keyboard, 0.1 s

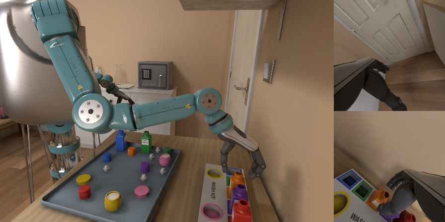R 209 312 484, 0 100 0, 97 0 -26, 55, tips 15 11 124, 21 81 126, 4 81 125. L -276 375 1274, 0 100 0, -93 0 -38, 96, tips 15 12 123, 21 -106 124, 4 -106 125. Base. Camera 419, 1 28 96, 100 -2 0

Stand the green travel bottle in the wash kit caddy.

R> a15 r9 w15 z2
